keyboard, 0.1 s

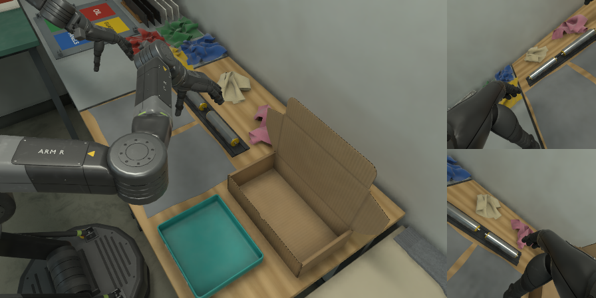R -75 647 726, 0 100 0, 84 0 55, 96, tips 15 -12 123, 21 106 124, 4 106 125, -13 107 122, -28 104 102. L -353 653 935, 0 100 0, -84 0 -55, 96, tips 15 12 123, 21 -106 124, 4 -106 125, -13 -107 122, -28 -104 102. Base. Camera 841, 0 76 65, 100 0 0

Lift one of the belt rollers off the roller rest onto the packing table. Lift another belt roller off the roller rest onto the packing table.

R> d3 f5 w3 thumb 0 6 2 index 0 -3 1 middle 0 -2 0 ring 0 -1 0 L> d8 f4 w1 thumb 0 -6 2 index 0 3 1 middle 0 2 0 ring 0 2 0
